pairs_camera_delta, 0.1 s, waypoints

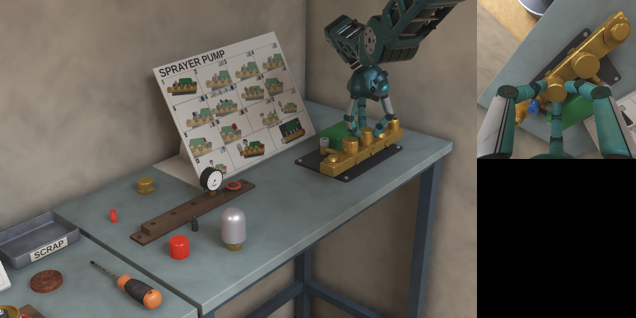R 309 -73 1548, 3 90 43, -88 -18 44, 32, tips 0 -26 152, 20 12 151, -21 12 151. Base. Camera 707, -3 -90 -44

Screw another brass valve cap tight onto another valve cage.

position x=+1 y=+0 z=-1 rotation rx=-0.1 ry=-2.3 rz=-1.1 grip=-14 thumb thumb_x=+0 thumb_y=+3 thumb_z=-1 index index_x=-4 index_y=-2 index_z=-1 middle middle_x=+4 middle_y=-2 middle_z=-1 | base forward=-1 left=+0 turn_left=+0.0
